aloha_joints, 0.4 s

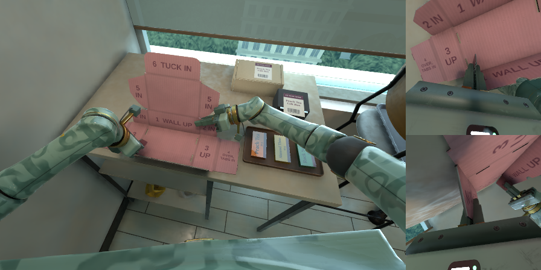R joints 51 22 -67 58 -66 53 -87, 539 -19 55, 14 91 -40, -91 28 30, 3. L joints 34 41 -51 112 66 -97 32, 453 193 60, 35 -10 -93, -73 -66 -20, 2. Torso joints 417. Base. Camera 113 -5 583, 57 -4 -82, -7 -100 0
[0.601, 0.719, -0.882, 1.961, 1.155, -1.690, 0.567, 0.02, 0.882, 0.386, -1.168, 1.006, -1.152, 0.920, -1.515, 0.02, 0.417, 0.000, 0.000, 0.000]

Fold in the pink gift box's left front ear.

[0.534, 0.693, -0.730, 1.910, 1.172, -1.703, 1.057, 0.00, 0.883, 0.377, -1.173, 0.996, -1.154, 0.923, -1.519, 0.00, 0.417, 0.000, 0.000, 0.000]
